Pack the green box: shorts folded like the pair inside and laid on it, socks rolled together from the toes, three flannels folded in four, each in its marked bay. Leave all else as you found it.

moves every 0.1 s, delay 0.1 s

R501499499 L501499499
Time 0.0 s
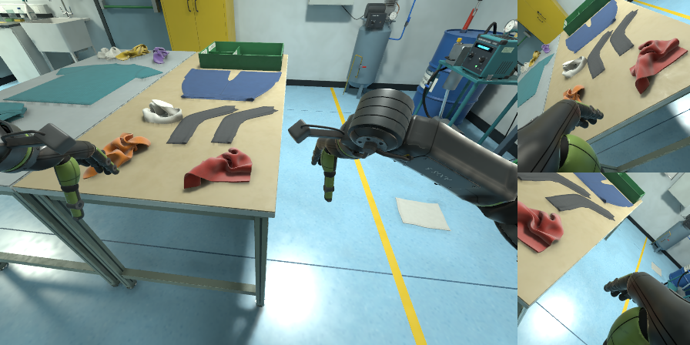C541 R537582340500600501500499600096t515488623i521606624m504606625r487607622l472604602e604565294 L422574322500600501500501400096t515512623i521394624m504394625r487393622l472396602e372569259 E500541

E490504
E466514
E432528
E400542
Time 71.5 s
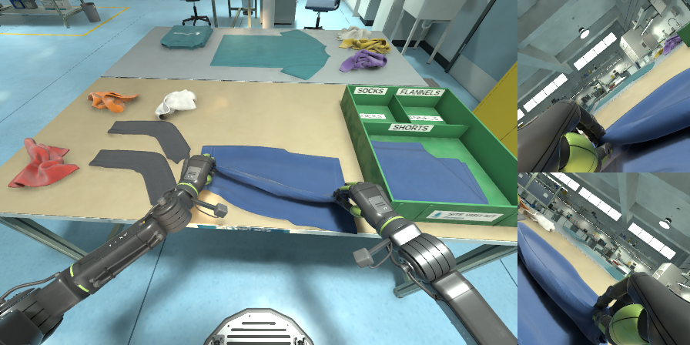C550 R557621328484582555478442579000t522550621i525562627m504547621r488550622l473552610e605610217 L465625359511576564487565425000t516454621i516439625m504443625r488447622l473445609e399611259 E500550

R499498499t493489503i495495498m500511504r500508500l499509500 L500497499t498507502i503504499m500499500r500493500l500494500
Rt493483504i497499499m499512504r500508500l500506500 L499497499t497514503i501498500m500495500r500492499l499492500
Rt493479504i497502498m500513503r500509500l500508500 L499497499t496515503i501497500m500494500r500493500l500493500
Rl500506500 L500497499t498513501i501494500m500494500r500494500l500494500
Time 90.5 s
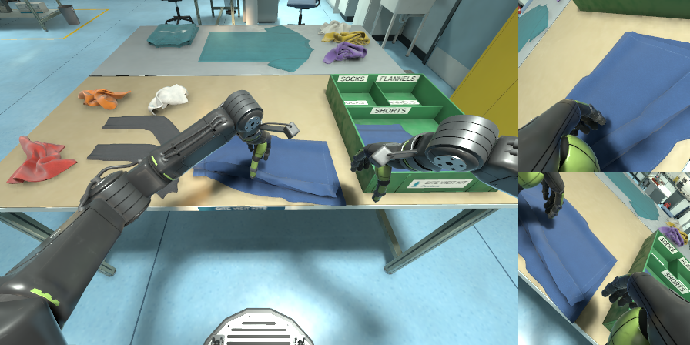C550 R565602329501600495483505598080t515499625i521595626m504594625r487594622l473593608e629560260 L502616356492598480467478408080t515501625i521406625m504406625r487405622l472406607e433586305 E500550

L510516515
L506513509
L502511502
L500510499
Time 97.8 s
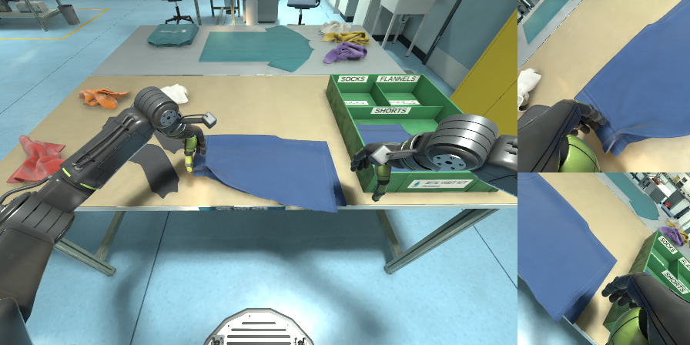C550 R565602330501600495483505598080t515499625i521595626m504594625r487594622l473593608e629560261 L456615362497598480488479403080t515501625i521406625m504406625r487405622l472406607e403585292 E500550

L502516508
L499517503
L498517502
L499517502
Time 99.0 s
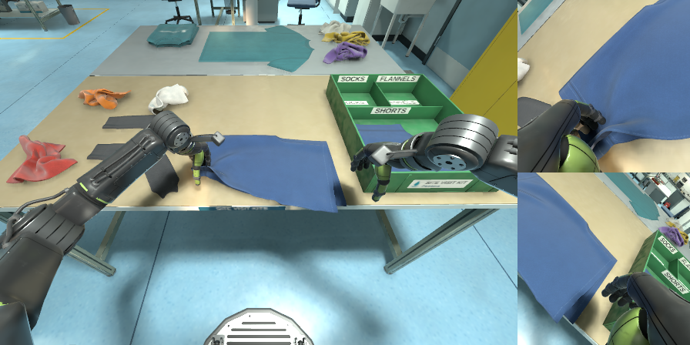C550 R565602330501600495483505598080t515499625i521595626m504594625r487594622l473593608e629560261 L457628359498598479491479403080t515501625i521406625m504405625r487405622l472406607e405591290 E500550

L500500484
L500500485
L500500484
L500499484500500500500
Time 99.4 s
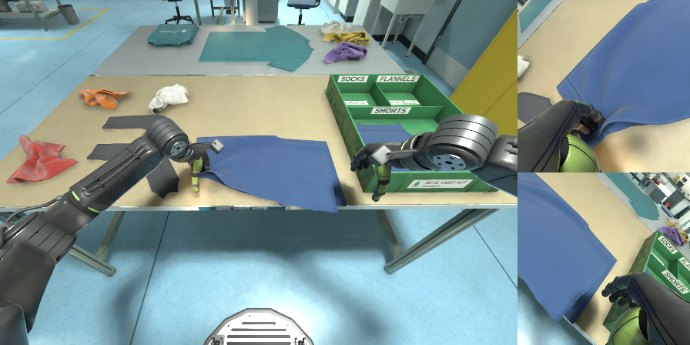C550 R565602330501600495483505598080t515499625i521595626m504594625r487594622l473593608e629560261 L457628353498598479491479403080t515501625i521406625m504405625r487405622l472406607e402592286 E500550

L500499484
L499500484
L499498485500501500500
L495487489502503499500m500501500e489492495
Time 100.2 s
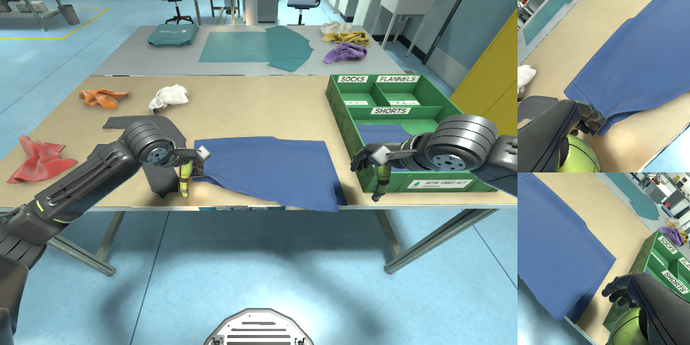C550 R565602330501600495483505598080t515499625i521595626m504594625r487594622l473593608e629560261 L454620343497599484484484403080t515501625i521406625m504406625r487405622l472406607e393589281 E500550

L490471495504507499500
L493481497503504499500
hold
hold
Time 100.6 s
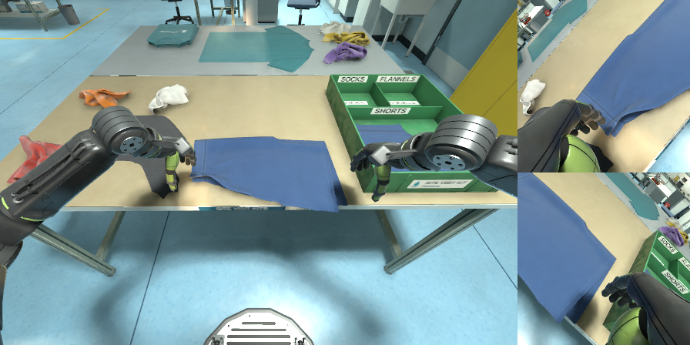C550 R565602330501600495483505598080t515499625i521595626m504594625r487594622l473593608e629560261 L450609342497599490474490404080t515501625i521406625m504406625r487405622l472406607e388584278 E500550

hold
hold
B500499500
B504492500
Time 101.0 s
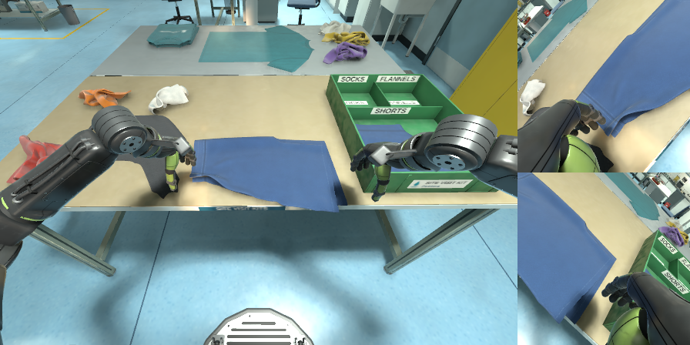C550 R565602330501600495483505598080t515499625i521595626m504594625r487594622l473593608e629560261 L450609342497599490474490404080t515501625i521406625m504406625r487405622l472406607e388584278 E500550

B511480500
B519467500
B525457499
B527452499
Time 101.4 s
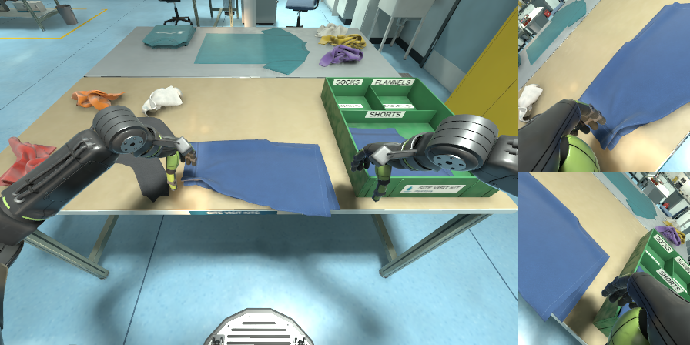C550 R566602330501600495483505598080t515499625i521595626m504594625r487594622l473593608e629560260 L452609343498600490474490404080t515501625i521406625m504406625r487405622l472406607e388584278 E500550

B527453499
B523459499
L496499497500500500500 B517469500
B509483500
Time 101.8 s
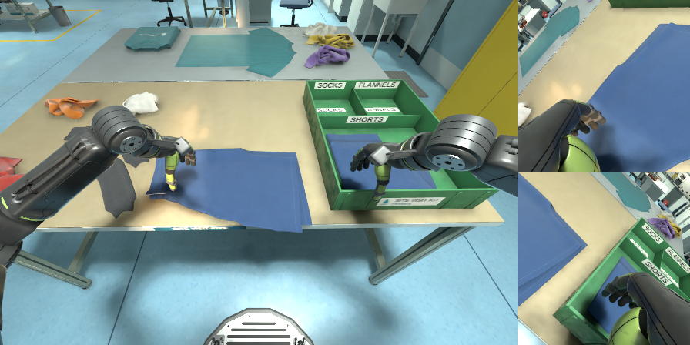C550 R564603329500600494483506598080t515499625i521595626m504594625r487594622l473593608e626560259 L450609342497599490474489404080t515501625i521406625m504406625r487405622l472406607e385584276 E500550

hold
hold
hold
hold
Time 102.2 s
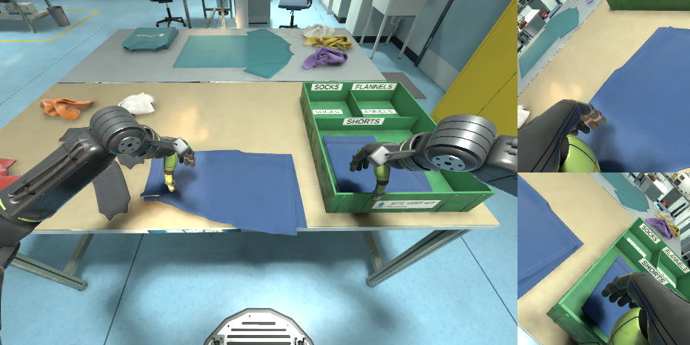C550 R565602329501600495483505598080t515499625i521595626m504594625r487594622l473593608e629560261 L450609342497599490474490404080t515501625i521406625m504406625r487405622l472406607e388584278 E500550

hold
L502499500
hold
hold
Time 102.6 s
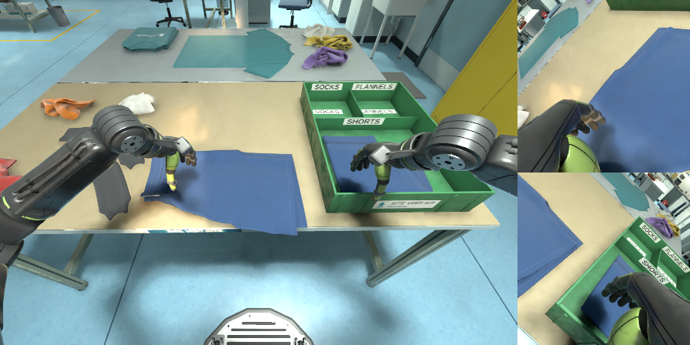C550 R565602330501600495483506598080t515499625i521595626m504594625r487594622l473593608e629560261 L450609342497599490474489404080t515501625i521406625m504406625r487405622l472406607e388584278 E500550

hold
hold
R480498504501492500500 L487493494501500500500
R460497509501484501500 L475487488502500499500
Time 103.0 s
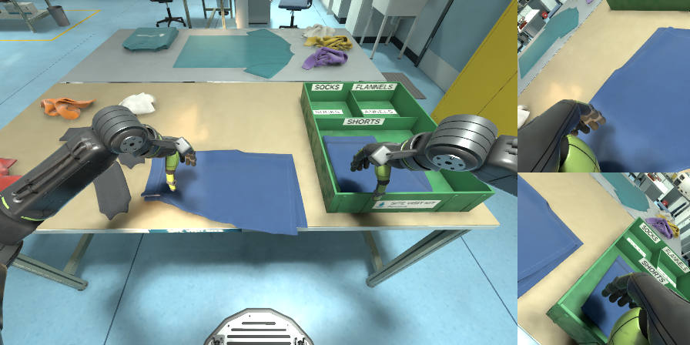C550 R565602330501600495483505598080t515499625i521595626m504594625r487594622l473593608e629560261 L451609342497599490474489404080t515501625i521406625m504406625r487405622l472406607e388584279 E500550

R450496510501481501500 L468485485503500499500
R450496510501481501500 L468486484503500499500
R451496510502481501500 L470485484503500499500
R452497510502482501500 L471485485503500499500
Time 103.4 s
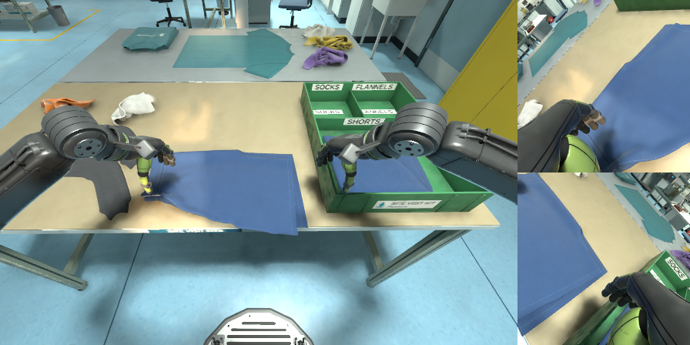C550 R546601334501600496459504591080t515499625i521595626m504594625r487594622l473593608e621565275 L439604337498600494474493404080t515501625i521406625m504406625r487405622l472406607e379578267 E500550

R453497510502482501500e472504533 L470485485503500499500
R453496510502481501500e469501532 L470485485502500499500
R453496510502481501500e469501529 L470485485502500499500
R454498510501482502500 L472486486503500500500
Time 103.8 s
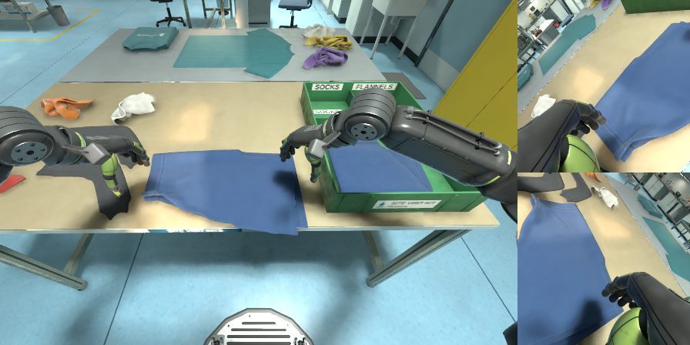C550 R526600339501600499435502576080t515499625i521595626m504594625r487594622l473593608e609567290 L426598331500600498474498403080t515501625i521406625m504406625r487405622l472406607e370566252 E500550

R461506510501482502500 L483490491
R469514509501483501500 L495495496
R474519509501484501500
R474519509501484501500
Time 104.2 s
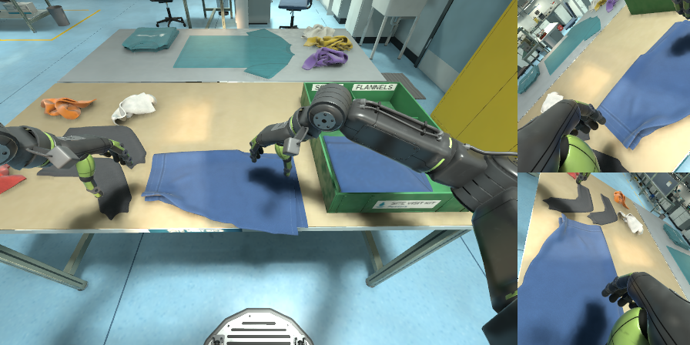C550 R507604345500600500416500553080t515499625i521595626m504594625r487594622l473593608e596569300 L418595327500600500474500403080t515501625i521406625m504406625r487405622l472406607e367554242 E500550

R474518508500483501500
R473517508500483501500
R473518508501484501500
R473518508501484501500
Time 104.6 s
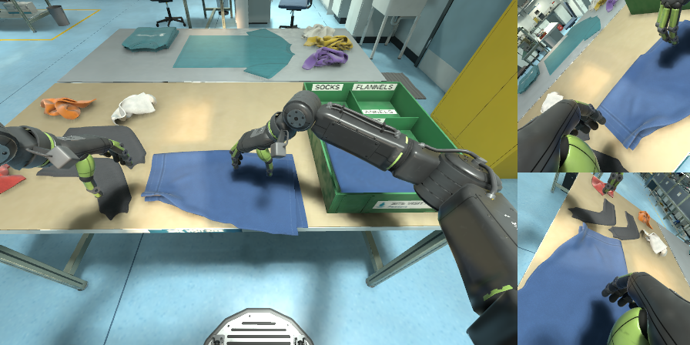C550 R496611348500600499406500534080t515499625i521595626m504594625r487594622l473593608e584574304 L418595327500600500474500403080t515501625i521406625m504406625r487405622l472406607e367554242 E500550

R474518508501484501500
R474518509501483501500
R473518509501483501500
R475517508501485501500
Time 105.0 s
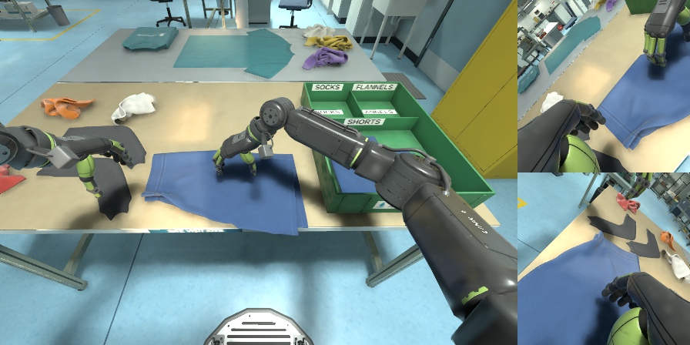C550 R483621353499600500400499506080t515499625i521595626m504594625r487594622l473593608e569577308 L418595327500600500474500403080t515501625i521406625m504406625r487405622l472406607e367554242 E500550

R485514504501491501500
R495510501
R501508499
R502508499500500500500
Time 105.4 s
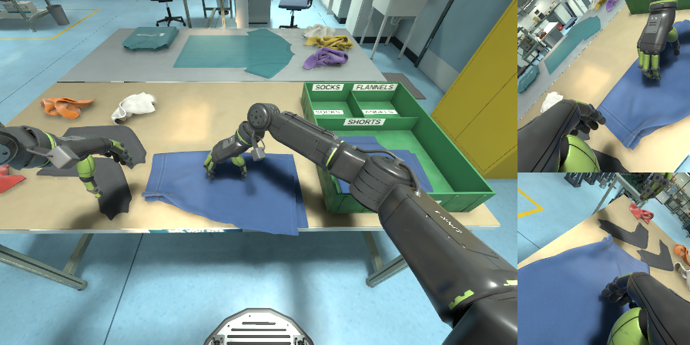C550 R477627354498600500400498495080t515499625i521595626m504594625r487594622l473593608e558579308 L419595327500600500474500403080t515501625i521406625m504406625r487405622l472406607e367554242 E500550

R502509500
R501509499
R501508499
R501507499
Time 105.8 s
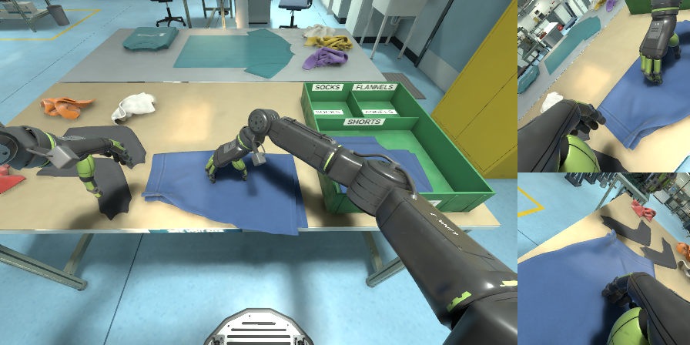C550 R478631354498600500400498495080t515499625i521595626m504594625r487594622l473593608e557581307 L419595327500600500474500403080t515501625i521406625m504406625r487405622l472406607e367554242 E500550

R501504499
hold
hold
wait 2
L502499500
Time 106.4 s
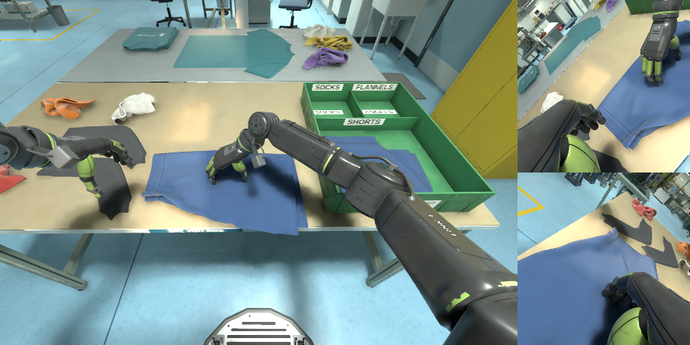C550 R477633355498600500400498495080t515499625i521595626m504594625r487594622l473593608e556582307 L419595327500600500474500403080t515501625i521406625m504406625r487405622l472406607e367555242 E500550

hold
hold
hold
R501502499
R501504499
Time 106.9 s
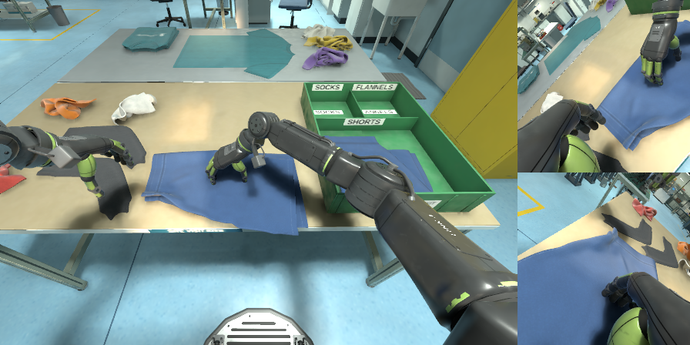C550 R477633355498600500400498495080t515499625i521595626m504594625r487594622l473593608e556582307 L419595327500600500474500403080t515501625i521406625m504406625r487405622l472406607e367555243 E500550

hold
Rm500501500
Ri500499500
hold
Rt500502500m501500500r500496500l499499500
Rt500515501i500493501m500496500r500495500l499498501
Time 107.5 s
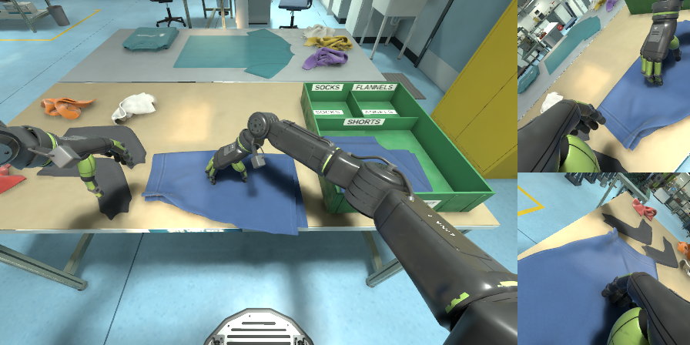C550 R477633355498600500400498495080t515498624i521594625m504594625r487594622l473593608e556582307 L419595327500600500474500403080t515501625i521406625m504406625r487405622l472406607e367555243 E500550

Rt501530499i499486501m500492500r500495500
Rt502539497i499481500m500489500r500497500l499500500
Rt502535494i500483498m500489499r500496500l500497500
Rt502523494i500484497m500486499r500488500l500488500
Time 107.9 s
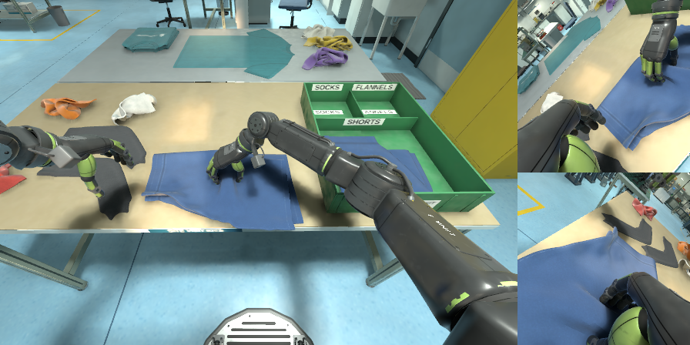C550 R477633355499600500400499495050t515519625i520582626m504587625r487589622l472590609e556582308 L419595327500600500474500403080t515501625i521406625m504406625r487405622l472406607e367555243 E500550

Rt500507497i500487498m500486499r500483500l500484500
Rt499496501i500492499m500490500r500484500l500486500
Rt499492503i500497500r500489500l500491500
Rt499492503m500497501r500494500l500494500
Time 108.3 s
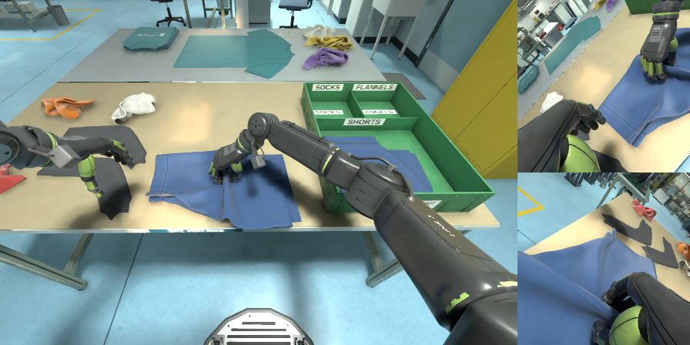C550 R477633355498600500400498495018t516536621i520568624m504571624r487571622l472572609e556582307 L419595327500600500474500403080t515501625i521406625m504406625r487405622l472406607e367555243 E500550

Rt499493502i500501501m500500501r500499500l500499500
Rt499486502i500508501m500506501r500507500l500507501
Rt499479502i501515501m500513501r500512500l501514501
Rt500478502i501516501m500514501r501513500l501514500
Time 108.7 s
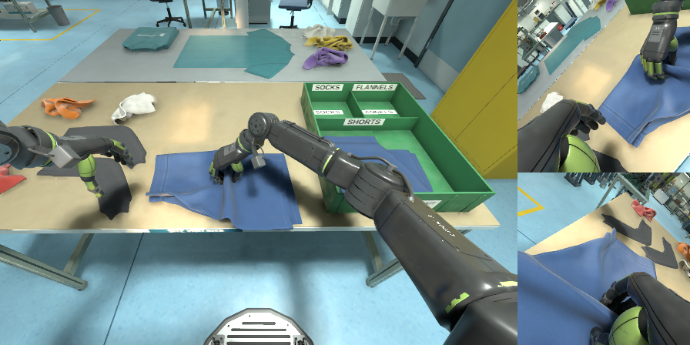C550 R477633355498600500400498495030t515527623i520572625m504573625r487572622l472574610e556582307 L419595327500600500474500403080t515501625i521406625m504406625r487405622l472406607e367555243 E500550

Rt500480501i501514500m500512500r500512500l501509499
Rt500484500i500509500m500509500l500506499
Rt500488500
Rt500491499i500503499m499504500
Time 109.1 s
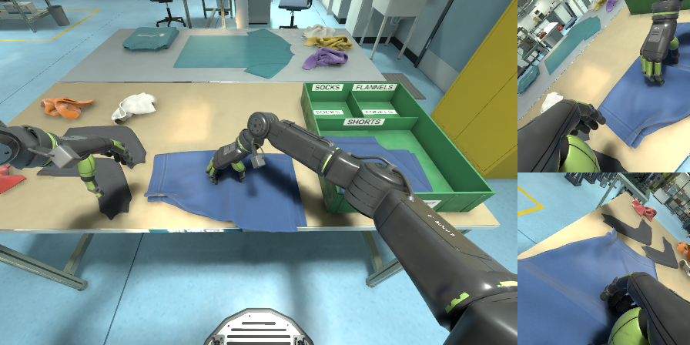C550 R477633355498600500400498495062t515509624i521587625m504586625r487585622l473586610e556582307 L419595327500600500474500403080t515501625i521406625m504406625r487405622l472406607e367555243 E500550

Rt500501500i500497500m500497500r500497500l500497500
Rt500504500i500495500m500495500l500497500
Rt501506500m500499500r500496500l500497500
Rt501520499i500489500m500495500r500497500l500497500
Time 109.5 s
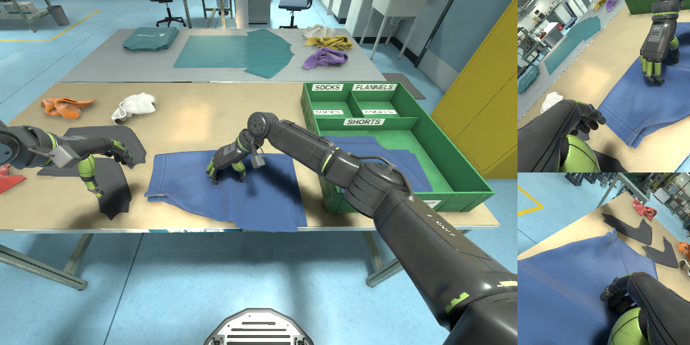C550 R477633355498600500400498495063t515507624i521585625m504585625r487584622l473585609e556582307 L419595327500600500474500403080t515501625i521406625m504406625r487405622l472406607e367555243 E500550

Rt502534494i499482498m500491499r500497500l500497500
Rt502532494i499483498m500489499r500496500l500496500
Ri500486498m500489499r500491500l500492500
Rt500503500i500493499m500492500r500489500l500490500
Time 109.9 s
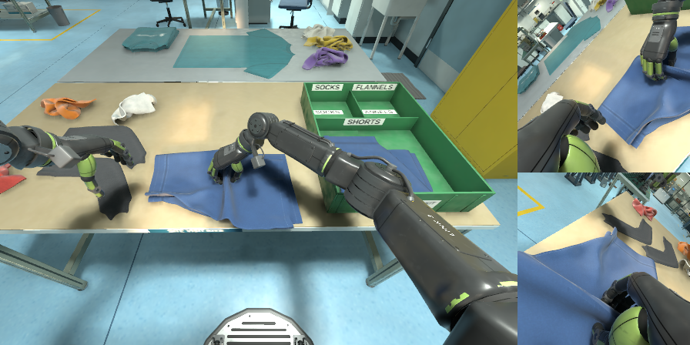C550 R477633355498600500400498495024t516535621i520571624m504577624r487580622l473581609e556582307 L419595327500600500474500403080t515501625i521406625m504406625r487405622l472406607e367555243 E500550

Rt499495503i500496500r500490500l500490500
Rt499494503m500497501r500493500
Rt499492503i500501501m500500501r500499500l500499500
Rt499486503i501507501m500504501r500506500l500506500
